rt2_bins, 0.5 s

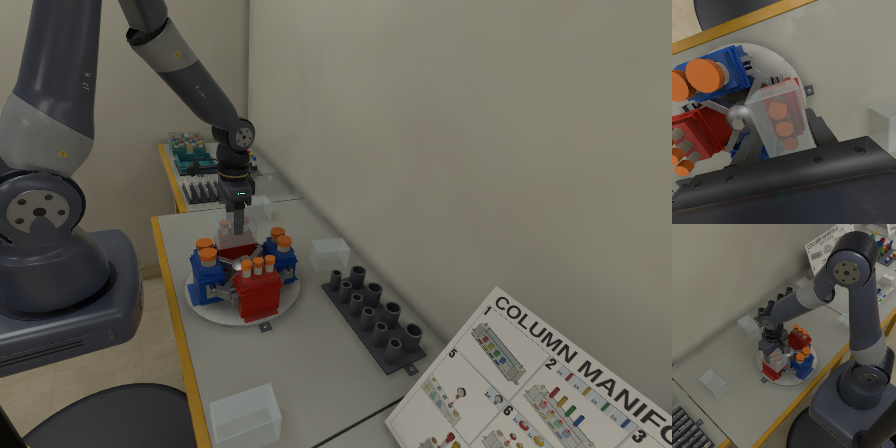R 387 106 932, 0 0 -100, 0 100 0, 59. Base. Camera 195 -583 1363, 50 70 -50, 85 -50 15

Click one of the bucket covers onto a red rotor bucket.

0 129 129 138 128 128 128 139 128 128 128
